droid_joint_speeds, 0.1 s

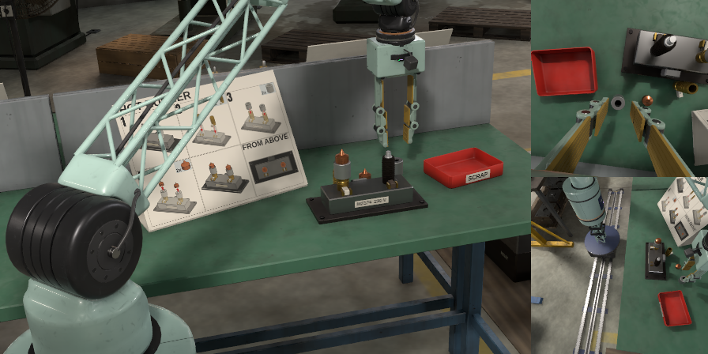R joints 47 58 60 0 62 -46, 720 -746 960, 1 -1 -100, 2 100 -1, 49. Torso joints 144. Camera -969 -83 1691, 89 -17 -42, -22 -97 -7

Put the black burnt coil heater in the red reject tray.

[0.07, -0.37, 0.51, 0.00, -0.14, -0.07, 0.72, 0.000]
